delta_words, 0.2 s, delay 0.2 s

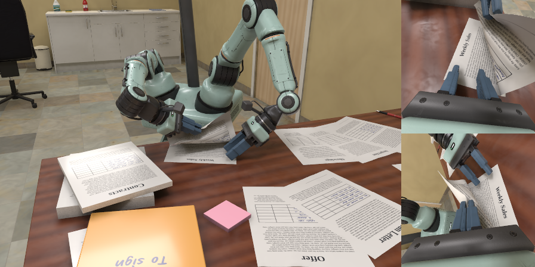R -16 385 950, 74 53 42, -5 67 -74, 5. L 89 453 937, -74 67 -5, -6 0 100, 40. Camera 472, 0 39 92, 100 0 0

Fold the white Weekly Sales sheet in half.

R down 1 near 1 tipnear 1 close 5 L down 2 tipaway 0 open 1
